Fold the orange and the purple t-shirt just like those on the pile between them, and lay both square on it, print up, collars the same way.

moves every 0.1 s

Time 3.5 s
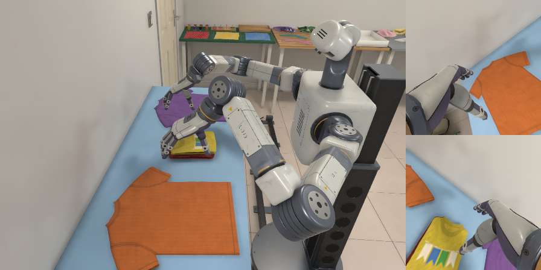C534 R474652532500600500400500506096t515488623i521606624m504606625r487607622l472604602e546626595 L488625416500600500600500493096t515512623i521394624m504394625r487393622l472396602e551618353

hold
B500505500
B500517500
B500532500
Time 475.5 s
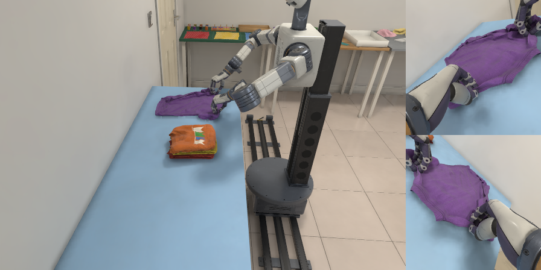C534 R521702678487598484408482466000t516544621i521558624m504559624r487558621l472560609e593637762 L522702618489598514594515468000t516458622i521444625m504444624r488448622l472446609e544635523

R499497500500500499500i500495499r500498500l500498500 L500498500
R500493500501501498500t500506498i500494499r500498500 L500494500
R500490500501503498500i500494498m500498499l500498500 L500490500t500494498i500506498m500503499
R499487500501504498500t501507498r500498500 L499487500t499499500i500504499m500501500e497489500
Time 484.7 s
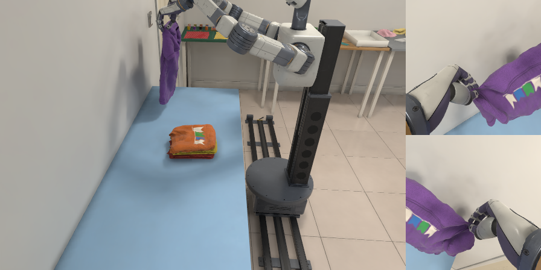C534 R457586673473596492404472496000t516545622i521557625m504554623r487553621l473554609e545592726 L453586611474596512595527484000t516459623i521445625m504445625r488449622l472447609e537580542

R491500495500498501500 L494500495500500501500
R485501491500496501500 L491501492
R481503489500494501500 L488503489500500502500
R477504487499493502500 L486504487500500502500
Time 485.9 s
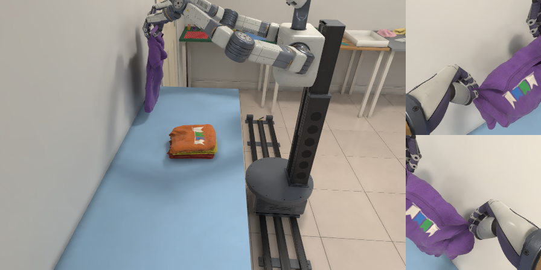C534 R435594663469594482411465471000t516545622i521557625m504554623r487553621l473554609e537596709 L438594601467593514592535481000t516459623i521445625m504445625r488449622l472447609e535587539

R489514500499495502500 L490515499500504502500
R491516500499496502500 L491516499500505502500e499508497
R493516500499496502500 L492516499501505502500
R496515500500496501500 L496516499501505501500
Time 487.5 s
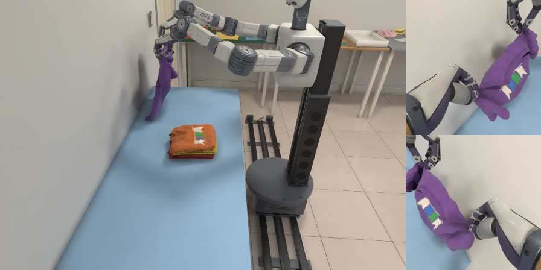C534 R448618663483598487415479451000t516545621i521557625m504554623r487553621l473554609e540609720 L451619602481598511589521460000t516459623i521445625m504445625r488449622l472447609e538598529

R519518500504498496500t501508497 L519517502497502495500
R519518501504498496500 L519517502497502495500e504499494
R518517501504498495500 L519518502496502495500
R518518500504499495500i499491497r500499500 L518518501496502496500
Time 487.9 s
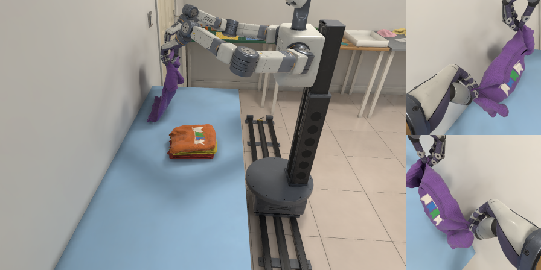C534 R456626664489599492416487448000t516545622i521557625m504554623r487553621l473554609e542613725 L459626602488599506589513457000t516459623i521445625m504445625r488449622l472447609e539598527

R518519500504499496500 L518519502496502496500
R518519500504499496500 L518519501496501495500
R518519500504498496500t501509497 L518519502496501495500
R518519501504499496500 L518519502497501495500
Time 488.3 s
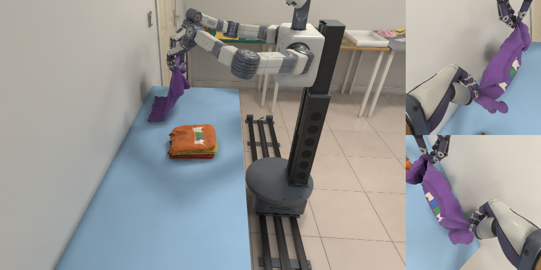C534 R464634664495600498416494446000t516545622i521557625m504554624r488552621l473554609e544616729 L467634603495600501589505455000t516460623i521445625m504445625r488449622l472447609e540600525

R518520501504499496500 L518520502496501495500
R518519500504499496500l500499500 L518519501496501495500
R518519500505498495500e504501506 L518519502496502496500
R518518500505498495500 L518519502496502495500
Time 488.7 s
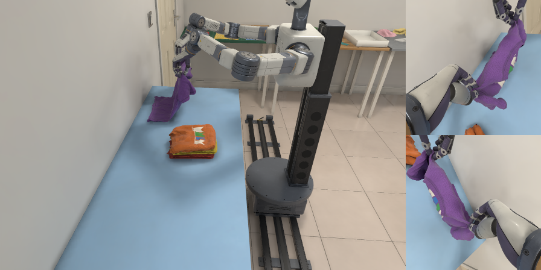C534 R471642664500600504417503444000t516546622i521558625m504555624r488552621l472554609e546618731 L475642603501600495588497453000t516460623i521445625m504445625r488449622l472447609e540602524

R518517500504499495500 L518518502496501495500
R519519501504499495500 L518518502496501495500
R519519501505499495500 L519518502496501495500e500500500
R519518500505498495500 L519518501496502494500
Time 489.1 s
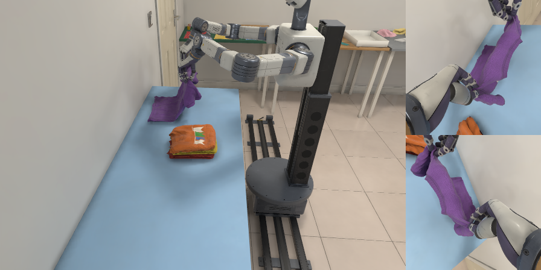C534 R478649665506599510418511444000t516546622i521558625m504555624r488552621l473553609e548620734 L481649603507599490587489452000t516460623i521445625m504445625r488449622l472447609e540603524

R518517499505498495500 L518517501496502494500
R517516500504499496500 L517517501496501495500
R515515500504499496500 L515514502496501496500
R512512501503499496500 L512512502497501496500
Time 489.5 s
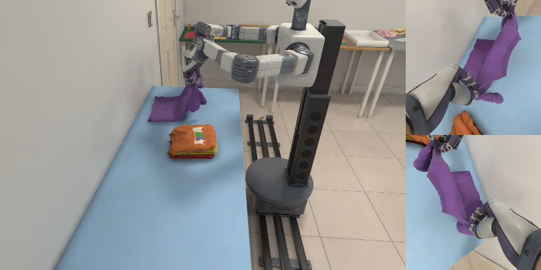C534 R486656665513598517420520443000t516546622i521558625m504555624r488552621l473553609e549621735 L489656604514598484585479451000t516460623i521445625m504445625r488449622l472447609e540604524

R510509500503499497500 L510509502498501497500
R507507500502500498500 L507507501498500498500
R505505499502500498500 L506505500499500498500
R503503500
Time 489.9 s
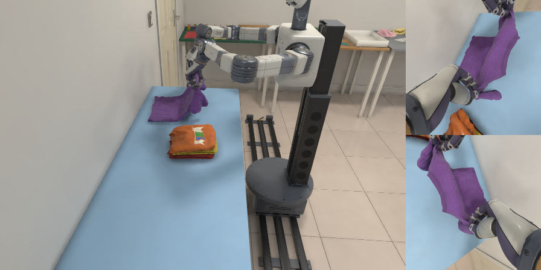C534 R489659665516597520421524443000t516546622i521558625m504555624r488552621l473553609e549622734 L492659604517597482584476451000t516460623i521445625m504445625r488449622l472447609e539605525

hold
hold
L500500500
hold
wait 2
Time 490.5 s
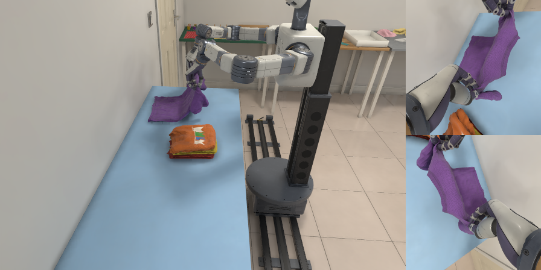C534 R489659665516597520421524443000t516546622i521558625m504555624r488552621l473553609e549622734 L492659604518597482584476451000t516460623i521445625m504445625r488449622l472447609e539605525

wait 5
R504502500 L503502500500501500500
R508504501499500500500 L506504500
R512507502 L511507500501502500500
R516509501499501500500 L514509500501503500500
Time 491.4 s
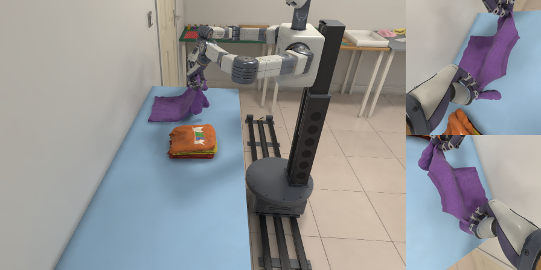C534 R492660665516597519421524443000t516546622i521558625m504555624r488552621l473553609e550623736 L495660604517597482583476450000t516460623i521445625m504445625r488449622l472447609e540606523

R519511501498501500500 L517512501501504500500
R520512500 L518513501502503500500e505504493
R520513500498501499500 L518513502502502499500
R520513499498501499500 L518512502502502500500
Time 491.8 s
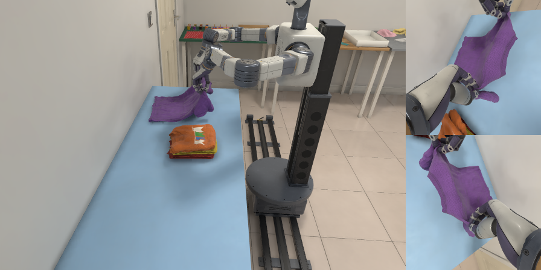C534 R499664665516597517421523443000t516546622i521558625m504555624r488552621l473553609e554626741 L501665604517597483581477446000t516460623i521445625m504445625r488449622l472447609e542608520

R519513499498500500500 L518513503502502500500
R519512497498499500500 L519513504502501500500
R519512496498499500500 L519512505503500500500
R519513495497500500500 L519512506503500500500
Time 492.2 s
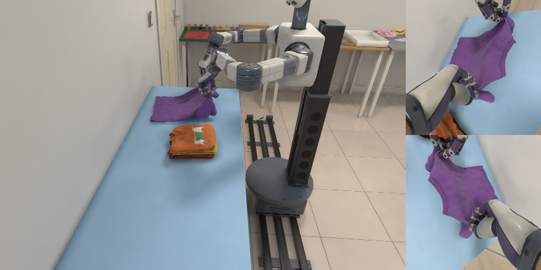C534 R508670664516598514421521443000t516546622i521558625m504555624r488552621l473553609e558630744 L510671606516598486580479444000t516460623i521445625m504445625r488449622l472447609e544611518

R518513495 L517512506
R516513495498500500500 L516513506501501500500
R515513495499499501500 L515513506501501501500
R514513495499499501500e505504504 L514513506501500501500
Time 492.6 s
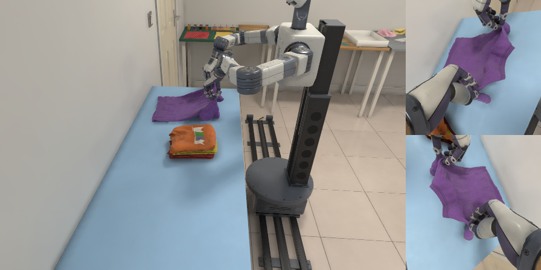C534 R515676662515598511421519442000t516546622i521558625m504555624r488552621l473553609e562633746 L516676608515598488580481442000t516460623i521445625m504445625r488449622l472447609e544614518

R514513495 L514514506e498505501
R513513495 L513514506501500500500
R511512495 L510511505
R509510496500500501500 L509510504
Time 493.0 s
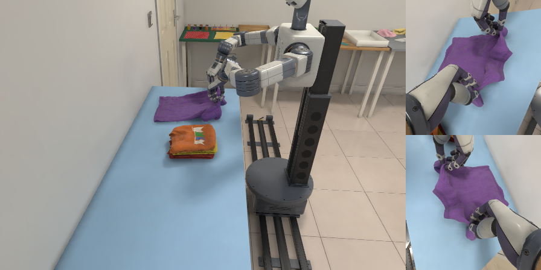C534 R520681660515598510421518442000t516546622i521558625m504555624r488552621l473553609e563635746 L521681611515598490580482442000t516460623i521445625m504445625r488449622l472447609e543617519

R506507497 L506508503500500501500
R504505498 L504505502
R502503499 L502502501
hold
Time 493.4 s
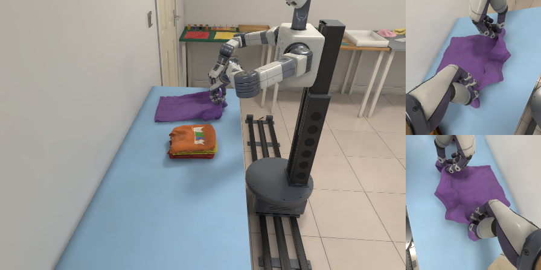C534 R522684659514598510421517442000t516546622i521558625m504555624r488552621l473553609e563637746 L523684612514598490580483442000t516460623i521445625m504445625r488449622l472447609e543619520

hold
hold
R501503500 L501503501
R502506500 L502506501
R503510499 L503510501
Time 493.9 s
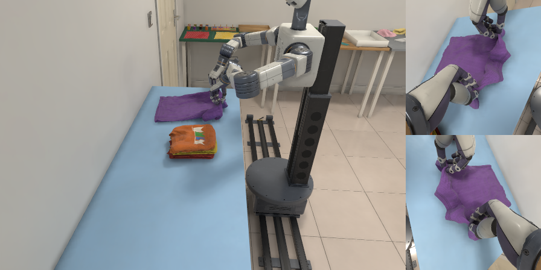C534 R523685659514598510421517442000t516546622i521558625m504555624r488552621l473553609e564637746 L524685612514598490580483442000t516460623i521445625m504445625r488449622l472447609e543619520

R504511499499501500500 L503512501500499500500
R504512499 L504512501
R505512500500501500500 L505512500500499500500
R505511500500502500500 L505511500500498500500
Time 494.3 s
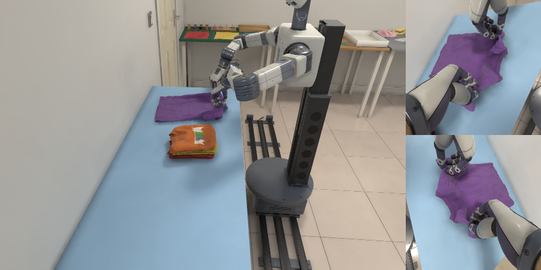C534 R524690658514599510420517442000t516546622i521558625m504555624r488552621l473553609e565640746 L525690612514598490581483443000t516460623i521445625m504445625r488449622l472447609e543623521

R505511501500502500500 L505511499
R504510503500503500500 L505510497500497500500
R505510505500503500500 L505509495501497499500
R505509506499504499500 L505509494501496499500
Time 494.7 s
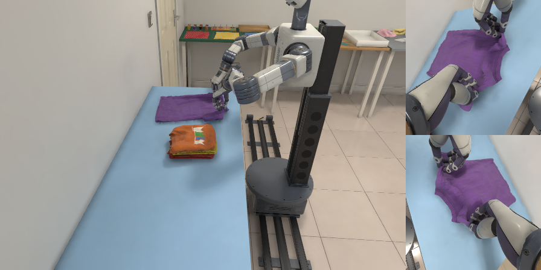C534 R526694659515599509418517446000t516546622i521558625m504555624r488552621l473553609e567642747 L527694611515598491583482446000t516460623i521445625m504445625r488449622l472447609e544626520

R505508507499504499500 L505508493501496500500e505502495
R504507507499504500500 L505507493501496500500
R504506507499504500500 L505506493501496499500
R504505507498504500500 L505505493501495499500
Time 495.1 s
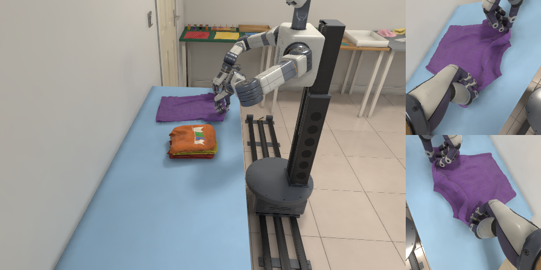C534 R528697662516599507415517450000t516546622i521558625m504555624r488552621l473553609e571643749 L529697609516598493585482451000t516460623i521445625m504445625r488449622l472447609e546627518

R504504507498505499500 L503504493502496500500
R503503507498504500500 L502503493502496500500
R501502507499503500500 L502502494502496500500
R501502505499503500500 L502501496
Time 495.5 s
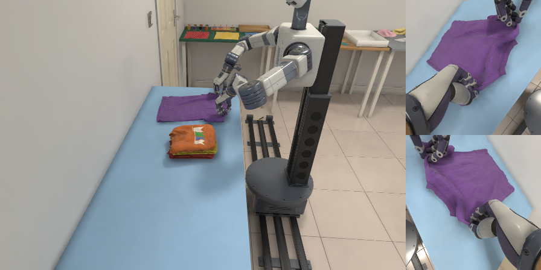C534 R529698665516599503412516455000t516546622i521558625m504555624r488552621l473553609e575643752 L531698606517599497588484456000t516460623i521445625m504445625r488449622l472447609e549628515

R501501503 L501501497501498500500
L501500498500499500500
hold
L500500500
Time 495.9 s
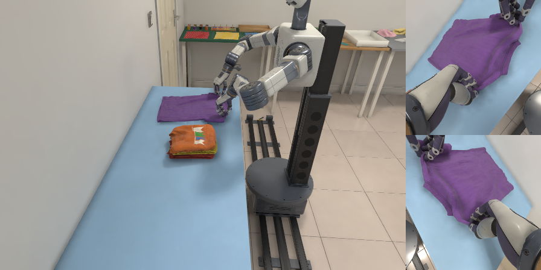C534 R530698666516599502412516456000t516546622i521558625m504555624r488552621l473553609e576643753 L531698605517599498589484457000t516460623i521445625m504445625r488449622l472447609e550628514

hold
hold
R501502500499500503500t501507497i500491497m500498500l500501500 L500502500501500503500t500497499m500501500r500499500l500499500
R501504501497500505500t500498500i500497499m500502501r500505500l500505500 L501504500503500506500t499502500i500498500m500497500r500494500l500495501
R502505502496500507500t499489502i500503500m500507501r500508500l499509500 L503504499504500507500t499508501i500494500m500494500r500490500l500492500
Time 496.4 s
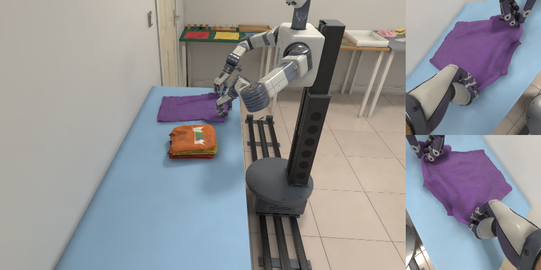C534 R530699666512599500411510456000t516544622i521558625m504556624r488555621l472557609e578643753 L531700605511599500590490457002t516461623i521444625m504443625r488446622l472444610e551630513

R503504502496500508500t499486502i500505500m500508501r500508500l499509500 L504504498504500508500t499509501i500493500m500493500r500493499l500490500
R504503502496501509500t500484502i500509500m500509501r500509500l501508500 L504504498504500509500t500510501i500491501m500492501r500492500
R505502501495500509500t500491501i500506500m500505501l501506500 L504503498504500509500r500492500l500492500
R505502502496500507500t500493500i500506500m500506500r500508500l501507500 L505501497503500507500t500506500i500494500m500495500r500492501l501492500
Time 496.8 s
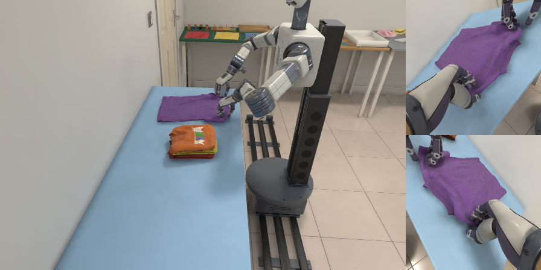C534 R531701666500600493410497456022t515528624i521566625m504565625r487565621l473567609e584644756 L532701604500600506590503457022t515471624i521434626m504434625r488435621l472433609e556634510

R506500502497500505500t500495500i500505500m500505500r500506500l500506500 L506500497503500505500t500505500i500496500m500496500r500494500l501493500
R505499503m500504500r500505500l500505500 L506499498t500505500i500496500m500496500r500495500l500495500
R505498503500500501500t500497500i500503500m500503500r500504500l500504500 L505498498t500504500i500497500m500496500r500496500l500497500
R504496503 L504496498
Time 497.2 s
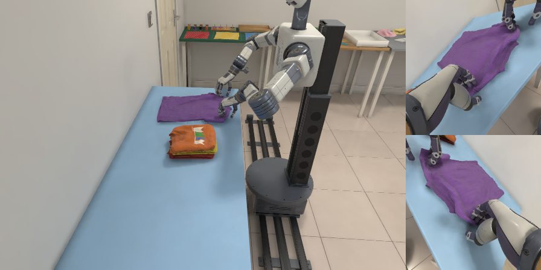C534 R533700667496600492411493456032t515523624i521570625m504570625r487571621l473573609e589643758 L534700604496600508590507457032t515477624i521430625m504429625r488429622l473427609e559635507

R504492502501500498500r500501500 L504492498499500498500
R502486501502500497500 L502486499498500497500e494488500
R500482500502499496500e490489501 L500482500498500496500
R499483500501497497500e491486501 L498483500498501497500
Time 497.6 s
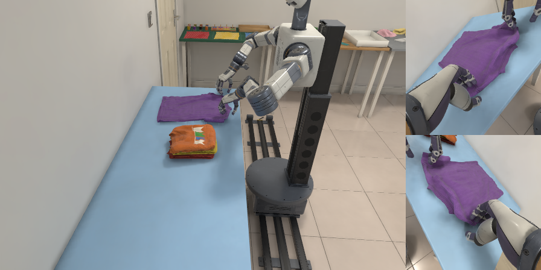C534 R534694668500600494411498455033t515523624i521571625m504571625r487572621l473574609e587641759 L535694603500600506590502457034t515478624i521429625m504429625r488428622l473427609e558631507

R497485501501495498500e495488502 L495485499499502498500
R496485502501493499500e498489503 L492485498500503499500
R494484503500491499500 L490484498500504499500
R493484504500490499500 L489483498500504500500
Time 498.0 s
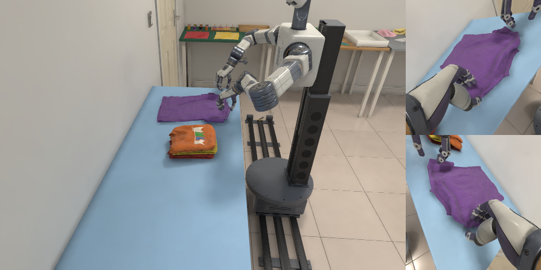C534 R532688669502600495416499446033t515523624i521571625m504571625r487572621l473574609e586635760 L532688602502600505588500452034t515478624i521429625m504429625r488428622l473427609e558625506

R493486504500490500500 L488483498500504500500
R493487504500490500500 L487484497499505500500
R492489506500489500500 L487485497499505500500
R491491507500488500500 L485486497500505500500
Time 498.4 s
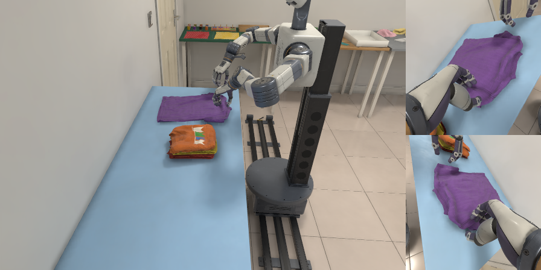C534 R529683671503600496426499433033t515523624i521571625m504571625r487572621l473574609e586631761 L527681601502600504584500447034t515478624i521429625m504429625r488428622l473427609e559620505

R491492508500487500500 L484486497500506500500
R490492509500487499500 L482487496500506500500
R489493511500487499500 L481487496500507500500
R488493512500486500500 L480488495500507500500
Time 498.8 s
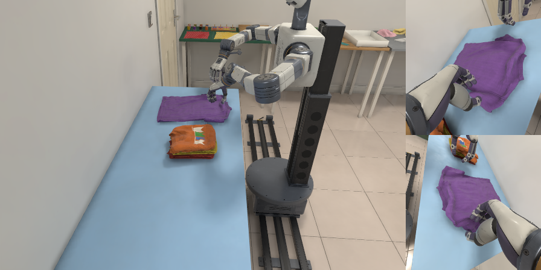C534 R525680675505600496439500421033t515523624i521571625m504571625r487572621l473574609e585628762 L519676600503600504579500439034t515478624i521429625m504429625r488428622l473427609e560616503

R488494513500486500500 L479488495500507500500
R487495515500485500500 L480490496500506500500
R487497515500485499500 L483492497500505500500
R489498513500487499500 L487494497500504500500
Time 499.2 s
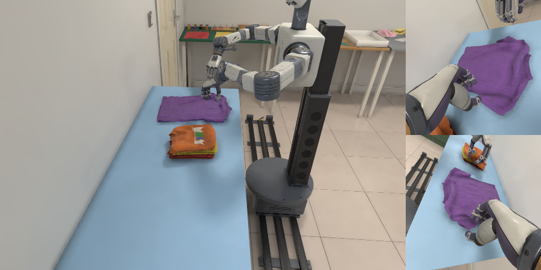C534 R520678681506600497457500410033t515523624i521571625m504571625r487572621l473574609e584627762 L512672598503600503574500432034t515478624i521429625m504429625r488428622l473427609e559613504

R491498509499490500500e496502498 L491496497500503500500e499494501
R495499505e497498499 L495498499
hold
hold
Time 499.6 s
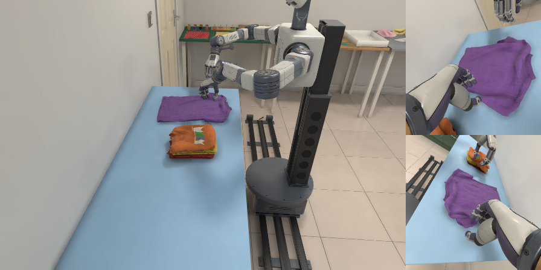C534 R518677683506600497463499407033t515523624i521571625m504571625r487572621l473574609e582627761 L510671598504600503572500431034t515478624i521429625m504429625r488428622l473427609e559612504

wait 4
R501501500
hold
hold
hold
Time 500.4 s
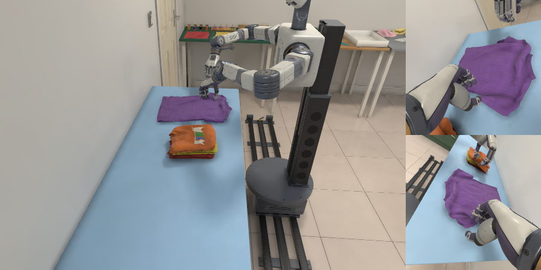C534 R518678683506600497463499407033t515523624i521571625m504571625r487572621l473574609e583627761 L510671598503600503572500431034t515478624i521429625m504429625r488428622l473427609e559612504

R498502499500498500500 L502501506501497500500i500499500l500499500
R496505498500497500500t500501500r500499500l500499500 L505502513501494500500t500502500i500498500m500499500r500499500l500498500
R494508496500495499500i500499500m500499500 L508504522501491499500
R493510495499494499500i499500500r500499500l500498500 L508505527500488499500m500498500r500498500l500498500
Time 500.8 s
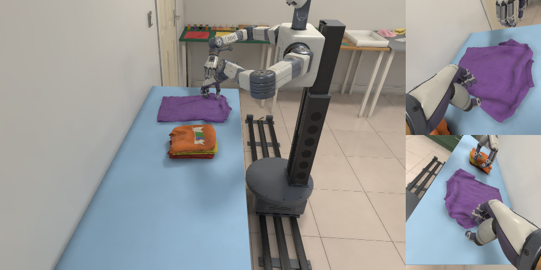C534 R516680681507600497468500405032t515524624i521571625m504570625r487571621l473573609e580628760 L512672604504600505579500438036t515479624i521427625m504428625r488427622l473425609e555613507

R493511495499493500500t500504500i500498500m500499500r500499500l500499500 L509507530501487499500i500499500
R493511495499493500500t500499500i500501500r500499500l500499500 L510508531501486500500t500502500i500499500m500498500r500498500e473507526
R494511496500493500500t500503500i500498500m500499500 L511509530501486500500i500499500l500499500
R494512497499493500500t500499500i500501500m501500500r500499500l500499500 L511509529501486500500i500499500
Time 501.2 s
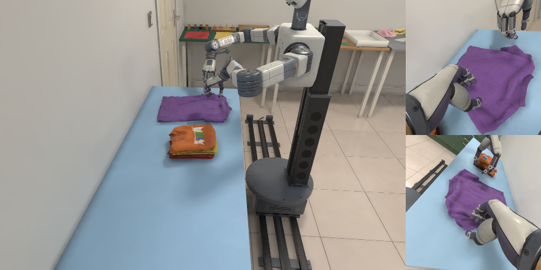C534 R514684680508600497476499403030t515525624i521570625m504570625r488570621l473572609e576631757 L516675615503600506588500453039t515480624i521426625m504426625r488425622l473424609e545616517

R494512498499493500500t500504500i500498500m500499500 L510510529501486499500i500499500l500499500
R495512499499494499500t500499500i500501500m501500500l500499500 L511512530501486499500t500501500i500498500m500499500r500499500l500499500
R495512500499494499500t500503500i500498500m500499500 L511514531501484499500i500499500l500499500
R495512500499493499500t500499500i500500501r500499500l500499500 L512515532502483500500t500502500i500499500m500499500r500498500l500498500e479519548
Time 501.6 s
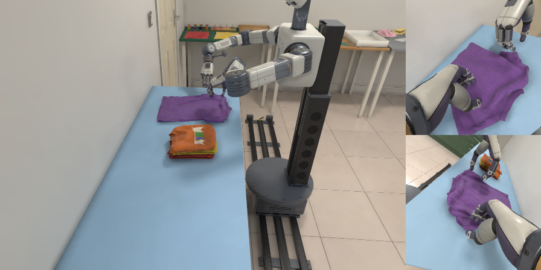C534 R512689679509600496485497401028t515526624i521570625m504569625r488569621l473571609e573634754 L520680627503600508596500472042t515481624i521425625m504425625r488424622l472423609e535623533

R495512500499493500500t500504500i500498500 L513517534502482500500r500499500
R496513500499493500500t500498500 L514520534501482500500i500499500m500499500r500499500
R497513500500494500500 L513521531501483500500
R498511500500495499500 L512521528501484500500
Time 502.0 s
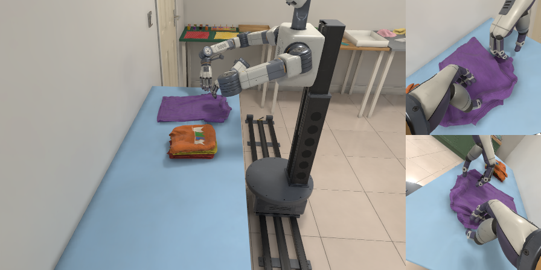C534 R510694679510599496495496400027t515526624i521568625m504569625r488569621l473571609e570637751 L525688641500599511600500497044t515483624i521424625m504424625r488423622l472421609e529633554

R499510500t500499500 L508519520501488500500e499518533
R500509500 L505517512501493500500
R500508500 L503515505
R500507500 L501514502500499500500
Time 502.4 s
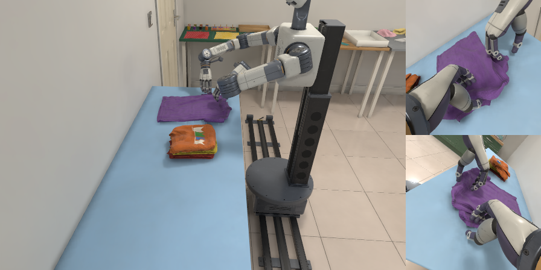C534 R510698679511599496497496400028t515525624i521568625m504569625r488569621l473571609e569639750 L528695647499599512600500509044t515483624i521424625m504424625r488423622l472421609e530640564

R500507500 L500512500
R500508500 L500511500
R500506500 L500510500
R500505500 L500508500
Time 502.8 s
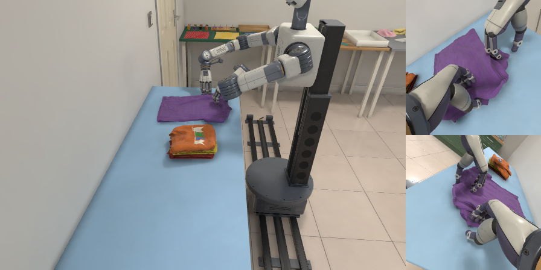C534 R510701679511599496497496400028t515525624i521568625m504569625r488569621l473571609e569640749 L528700647499599512600500509044t515483624i521424625m504424625r488423622l472421609e530643564

R499503500 L500506500
R500503500 L500504500
R500502500 L500503500
Rr500497500l500497500 L500503500t500502500i500498500m500497500r500497500l500498500
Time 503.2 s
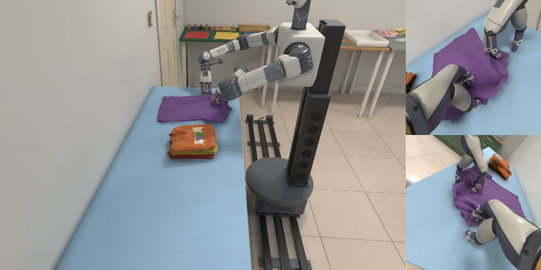C534 R510702679510599496497496400028t515525624i521567625m504568625r488568621l473570609e569641749 L528701647499599512600500509044t515483624i521424625m504424625r488423622l472421609e531644564

R500502500497500500500t500504500i500498500m500499500r500494500l500494500 L501502500
R500502499494500500500i500497500m500496500r500497500l500497500 L502502500t500504500i500496500m500494500r500496500l500496500
R500502499494500500500i500498500m500499500r500497500l500497500 L502502500m501494501
R500503498t501508498i500496499m500498500r500497500l500497500 L502502500t501505500i500495500m501492501r500496500l500496500
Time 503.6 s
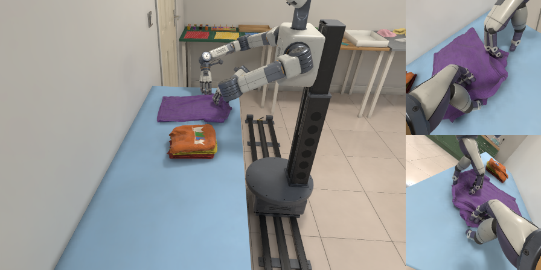C534 R510702679510599490497490401023t515528624i521565625m504566625r488563621l472565609e570642749 L529702647498599512600501509052t514486624i521420625m504420625r488419622l472417609e531644564

R500503497498500500500t501513496i500494498m500497499 L502501500m500492501l500497500
R500503497498500500500t501509498i500496499m500498500r500498500l500498500 L503502500t500505500i500496500m500491501r500495500l500496500e499499501
R499501498498500500500t500507498i500496499m500498499 L503502500i500497500m500492501r500497500e499498501
R499501499498500500500t500505499i500497500m500499500r500499500l500499500 L503502500t500504500i500496500m500491501r500496500l500496499
